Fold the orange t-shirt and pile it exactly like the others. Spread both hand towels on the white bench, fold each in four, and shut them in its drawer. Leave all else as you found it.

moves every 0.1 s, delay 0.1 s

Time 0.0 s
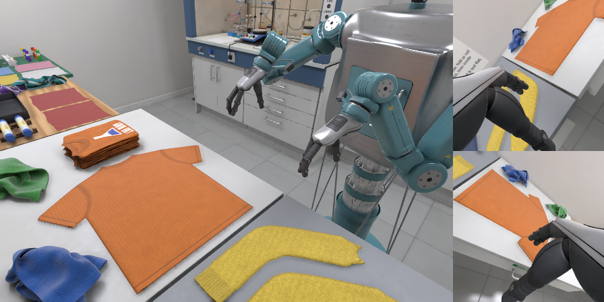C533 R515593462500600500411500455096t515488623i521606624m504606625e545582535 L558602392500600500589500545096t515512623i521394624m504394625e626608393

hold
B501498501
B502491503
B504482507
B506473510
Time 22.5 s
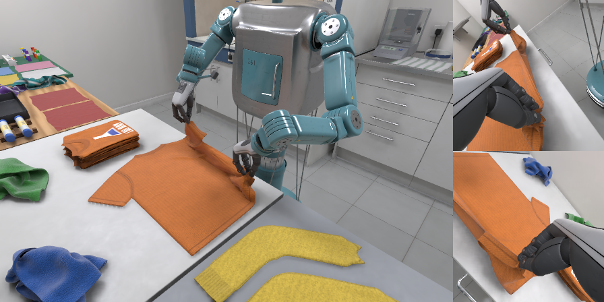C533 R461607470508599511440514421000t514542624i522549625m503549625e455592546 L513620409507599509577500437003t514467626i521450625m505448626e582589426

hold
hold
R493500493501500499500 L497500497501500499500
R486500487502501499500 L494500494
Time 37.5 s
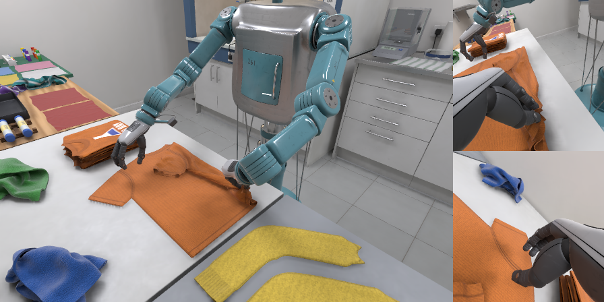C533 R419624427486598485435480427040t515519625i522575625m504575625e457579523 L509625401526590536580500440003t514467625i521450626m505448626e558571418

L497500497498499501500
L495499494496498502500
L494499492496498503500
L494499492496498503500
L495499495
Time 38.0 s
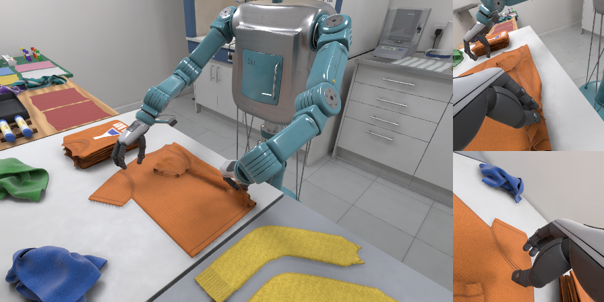C533 R419624427486598485435480427040t515519625i522575625m504575625e457579524 L507625398523592533582500442003t514467625i521450626m505448626e559571418

hold
hold
hold
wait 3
L499500498498498501500t502487496i500504498m500502498
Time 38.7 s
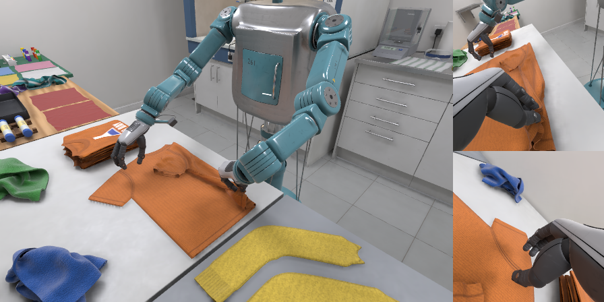C533 R419624427486598485435480427040t515519625i522575625m504575625e457579523 L506624397522593531582500443003t514467625i521450626m505448626e558570418

L497500496496496503500t502499499i500492501m499491500
L496500494495494504500t501512499i500479501m499480500
L496500494494493504500t501517499i500475500m500484499
L495499494494492503500t501517500i500479499m500484500
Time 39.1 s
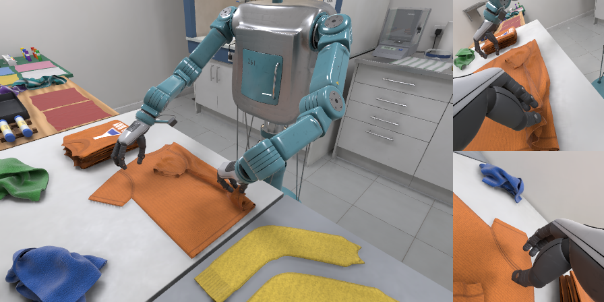C533 R419624427486598485435480427040t515519625i522575625m504575625e457579523 L504625395516595527586500448019t515471625i521439628m504435626e562573418

L495499494493491503500t500509500i500488498m500491500
L494499493493489503500t500503500i500496499
L494498493493488503500
L494496493492487503500
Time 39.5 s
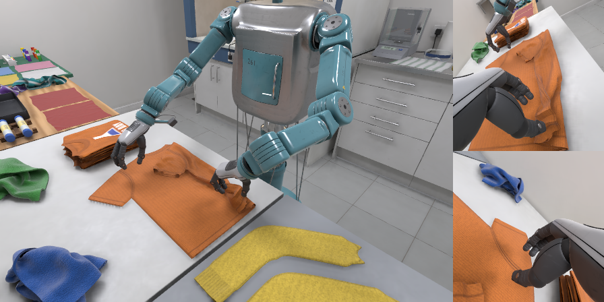C533 R419624427486598485435480427040t515519625i522575625m504575625e457579524 L502624393510598520591499459045t515484625i521423625m504424625e569577419

L494495494492486503500
L496496495493486502500
L497496497494486502500
L498495498495487502500
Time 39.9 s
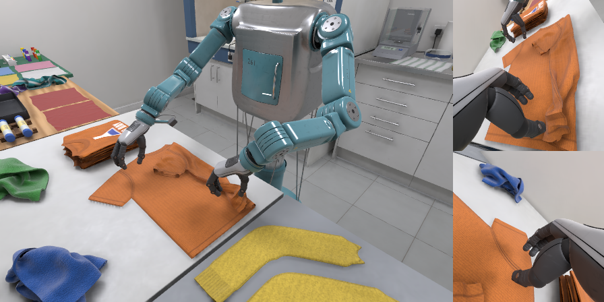C533 R419624427486598485435480427040t515519625i522575625m504575625e457579524 L499623389503600509598499480045t515484625i521424625m504423626e576581420

L499495498496488501500
L499496498496489500500
L499496499496490500500
L500496500497492500500
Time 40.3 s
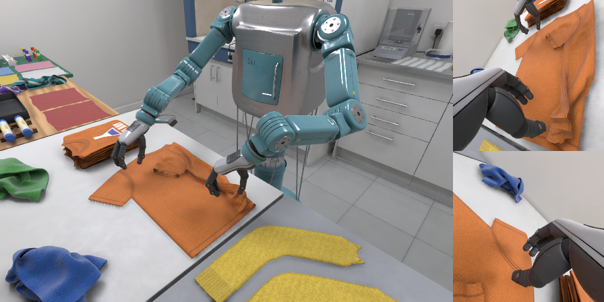C533 R419624427486598485435480427040t515519625i522575625m504575625e457579524 L498620388500600503600500498045t515484625i521424625m504423626e581584421

L500496500498493500500
L500498500
hold
hold
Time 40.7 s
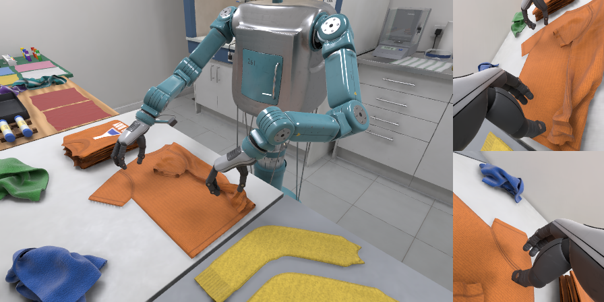C533 R419624427486598485435480427040t515519625i522575625m504575625e457579524 L498619388500600500600500506045t515484625i521424625m504423626e583585422

L503499502499497502500t500495500i500505500m500505500
L505497504498493505500t500494499i500502500m500502499
L506496505498491506500t500496500m500502500
L506496505498491506500i500501500m500501500
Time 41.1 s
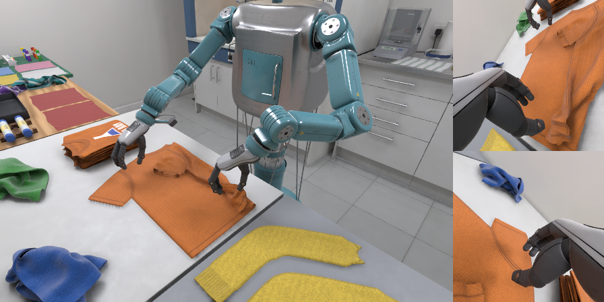C533 R419624427486598485435480427040t515519625i522575625m504575625e457579523 L500618389496600498599505512038t515479624i521426625m504426625e586586423

R500500500 L506497506498491507500t500496500i500503500m500502500
L507497507498491507500t500499500i500501500m500501500
L507498507498490507500t500495499i500503500m500502500
L507499507498489508500t500501500i500501500m500501500
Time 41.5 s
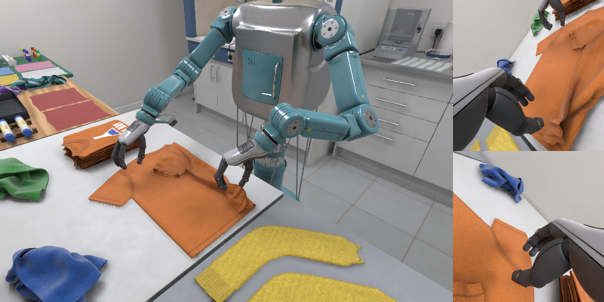C533 R419624427486598485435480427040t515519625i522575625m504575625e457579524 L502617392486599494596515525034t515477624i521428625m504427625e594590427

L507500508497488508500i500500501
L508500508497487509500i500499500
L509500509497487509500
L509501509497487509500t500501500
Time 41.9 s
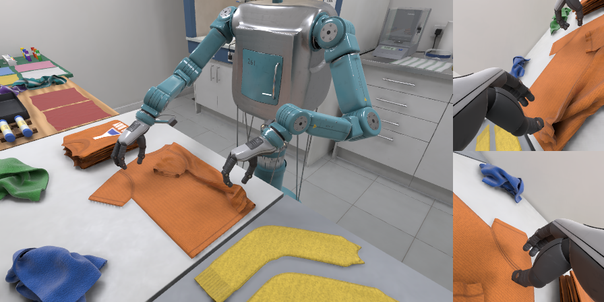C533 R419624427486598485435480427040t515519625i522575625m504575625e457579524 L505617395476596487587527541034t515477624i521428626m504428625e601595435

L509502510495487510500
L510504511493488511500
L511507511492489511500
L510509510492490510500
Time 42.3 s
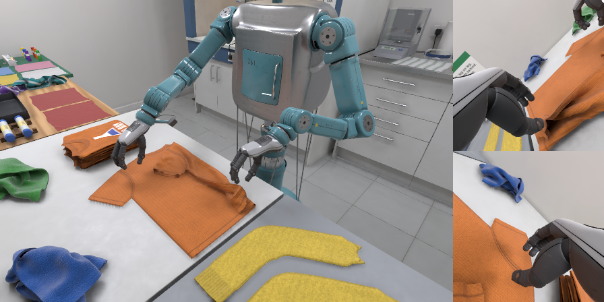C533 R419624427486598485435480427040t515519625i522575625m504575625e457579524 L509617398465590475573543553035t515478624i521428625m504428625e606603450

L508510508492491509500
L504510505493492507500
L501510501496495504500
L498510498
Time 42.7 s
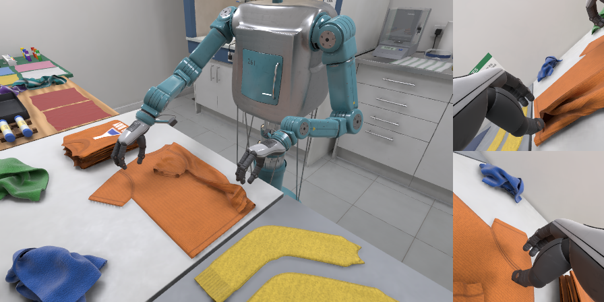C533 R419624427486598485435480427040t515519625i522575625m504575625e457579524 L511621401458582461560557556035t515478624i521428625m504428625e607608469

L496510496
L495510496
L494510495
L493509494
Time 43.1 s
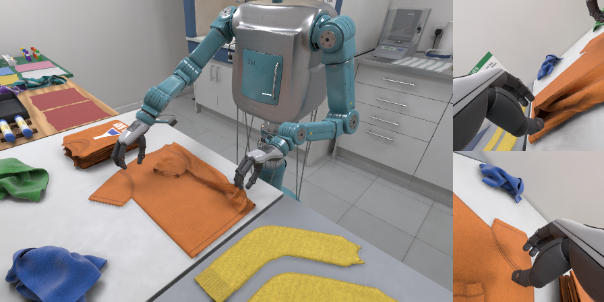C533 R419624427486598485435480427040t515519625i522575625m504575625e457579524 L509625399458582461560558556035t515478624i521428625m504428625e605609471

L493509493
L493509492
L495506495
hold
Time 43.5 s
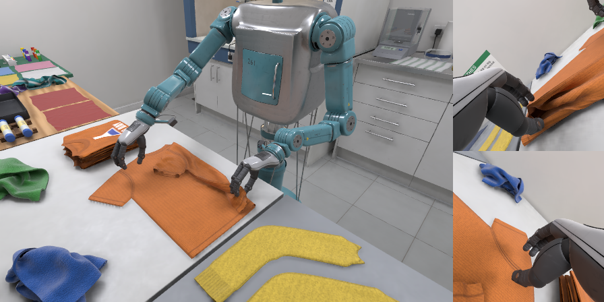C533 R419624427486598485435480427040t515519625i522575625m504575625e457579524 L507629396458582461560557556035t515478624i521428625m504428625e601610469

hold
hold
Lt500495500i500505500m500505500
hold
Lm500505500
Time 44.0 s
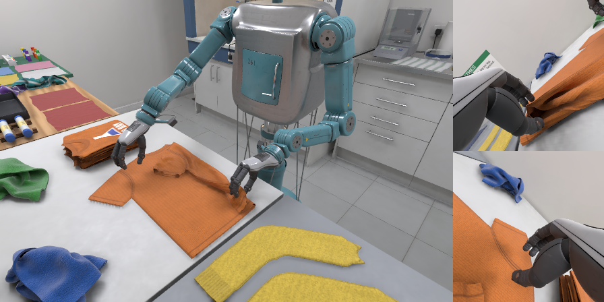C533 R419624427486598485435480427040t515519625i522575625m504575625e457579524 L506629396458582461560557556031t515476624i521430625m504430625e601610469

Lt500496500i500505500m500505500
Lt500496500m500505500
Lt500496500i500505500m500505500
Lt500496500i500505500m500505500
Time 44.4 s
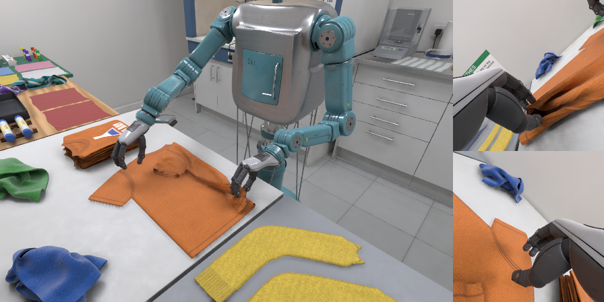C533 R419624427486598485435480427040t515519625i522575625m504575625e457579524 L506629396458582461560557556020t515471624i521436625m504437625e601610469

Lt500496500i500505500m500505500
Lt500496500i500505500m500505500
Lt500496500i500505500m500505500
Lt500496500i500505500m500505500
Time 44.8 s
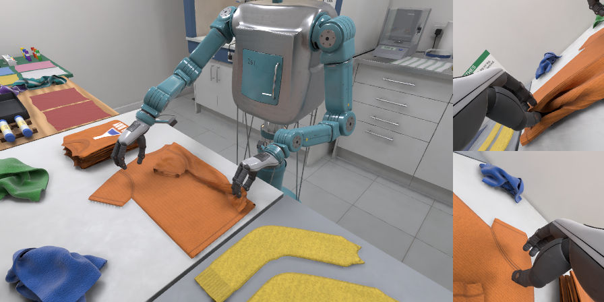C533 R419624427486598485435480427040t515519625i522575625m504575625e457579524 L506629396458582461560557556009t515467624i521442625m504442625e601610469

Lt500496500i500505500m500505500
Lt500495500i500506500m500505500
Lt500495500i500506500m500506500
Lt500495500i500507499m500506500
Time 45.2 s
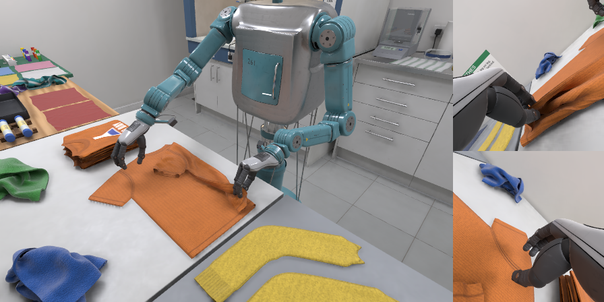C533 R419624427486598485435480427040t515519625i522575625m504575625e457579524 L506629396458582461560557556000t516462625i521447626m504448626e601610469

Lt500494499
Li499504499m500502499
Lt500490497i499506498m500503498
Lt501486496i499509497m501505497
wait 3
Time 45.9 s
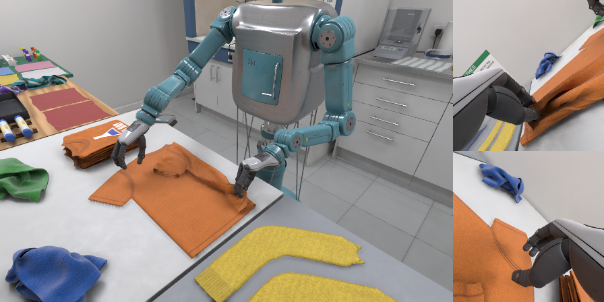C533 R419624427486598485435480427040t515519625i522575625m504575625e457579524 L506629396458582461560557556000t515462625i522449626m504451626e601610469

L502494501502500498500
L504488503504500496500
L505485504505500495500e506496487
L506486505505500495500
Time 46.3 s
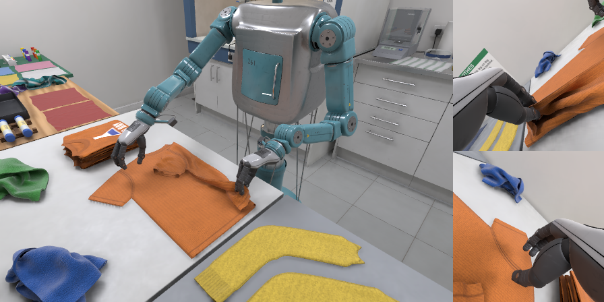C533 R419624427486598485435480427040t515519625i522575625m504575625e457579524 L507626397461585464562553558000t515462626i522449626m504451626e601610467

L507487505505500494500
L507488505506500494500
L508490505506500494500
L509492506507500493500
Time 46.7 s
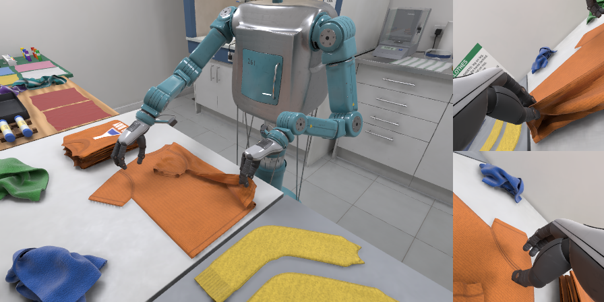C533 R419624427486598485435480427040t515519625i522575625m504575625e457579524 L511621399468590470566543562000t515462626i522449626m504451626e603608462

L510495508507500492500
L512497510508500492500
L514499512509500491500
L515500512509500490500
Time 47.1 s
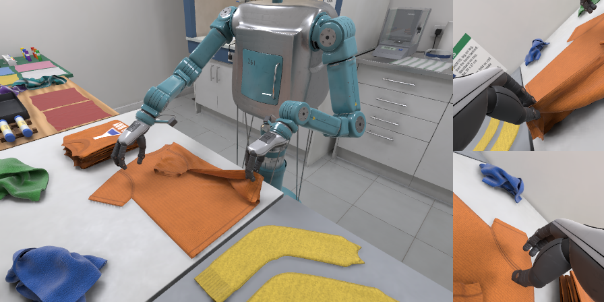C533 R419624427486598485435480427040t515519625i522575625m504575625e457579524 L516619403479596481570529566000t515462626i522449626m504451626e604607458

L511502508510500490500
L504503502511500489500
L497503497512500487500
L493504493513500487500
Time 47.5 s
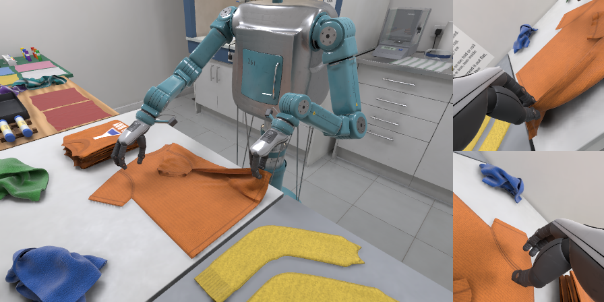C533 R420624427486598485435480427040t515519625i522575625m504575625e457579524 L520620407494600495572508569000t515462626i522449626m504451626e602605453

L491505491513500487500
L490506490512500487500
L489507490511500488500
L490507490510500489500
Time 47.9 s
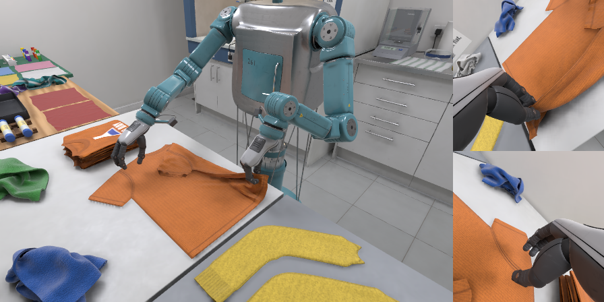C533 R419624427486598485435480427040t515519625i522575625m504575625e457579524 L517623403513598513571481568000t515462626i522449626m504451626e589602442

L490507491509500491500
L490507491508500492500
L490508490507500493500
L490508490507500493500
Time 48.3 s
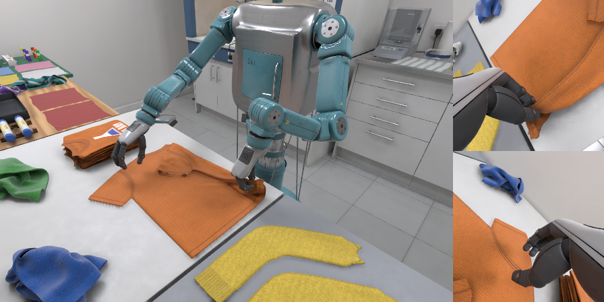C533 R419624427486598485435480427040t515519625i522575625m504575625e457579524 L513626400527593526568463564000t515462626i522449626m504451626e577597436

L489509490506500493500
L490509490506500493500
L490509490506500494500
L491508491505500495500
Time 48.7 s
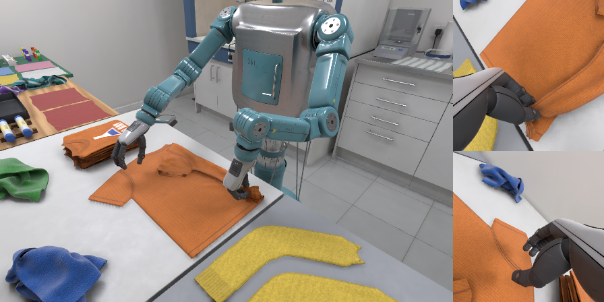C533 R419624427486598485435480427040t515519625i522575625m504575625e457579524 L509629396536587535563450559000t515462626i522449626m504452626e568592432

L494504495502500497500
hold
L500500500500500500500
hold
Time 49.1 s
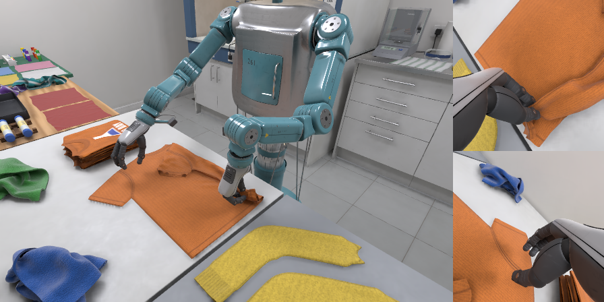C533 R419624427486598485435480427040t515519625i522575625m504575625e457579524 L507631395540584537561446558000t515462626i522449626m504452626e562588430

hold
hold
L500500499
L498500497498500502500
L495499494496500504500
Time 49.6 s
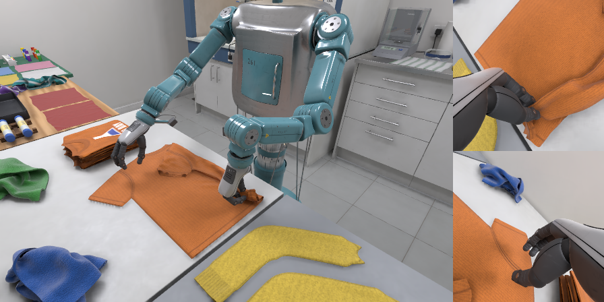C533 R419624427486598485435480427040t515519625i522575625m504575625e457579524 L507631394539584537561446558000t515462626i522449626m504452626e562588430

L494499493496500504500
L495499493496500504500
L497499496
hold
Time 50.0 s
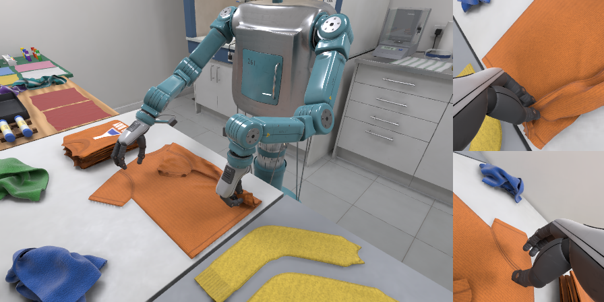C533 R419624427486598485435480427040t515519625i522575625m504575625e457579524 L505630391534588533564453561000t515462626i522449626m504452626e562588430

hold
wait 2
L500500499498500502500t501489496i498506497m500502498
L500500499495500505500t500501499i499494501m499491500
L500500499494500506500t500514499i499481500m500481500
